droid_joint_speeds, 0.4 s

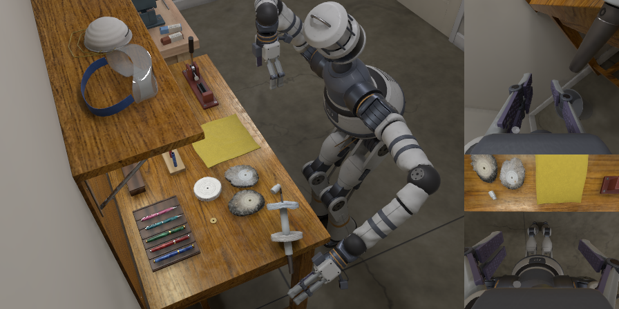R joints 164 9 86 68 -43 -111 66, 343 -24 1114, 0 0 -100, 0 -100 0, 120. L joints 156 79 10 88 -53 14 -74, 533 554 769, 90 10 -41, -25 -66 -71, 33. Torso joints 375. Camera 867 1054 2057, -22 -63 -74, -92 39 -6

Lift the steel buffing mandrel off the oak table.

[0.00, 0.00, 0.00, 0.01, 0.00, 0.00, 0.00, 0.00, -0.29, 0.11, -0.01, -0.13, -1.77, 0.78, 1.48, 0.72, 0.001]
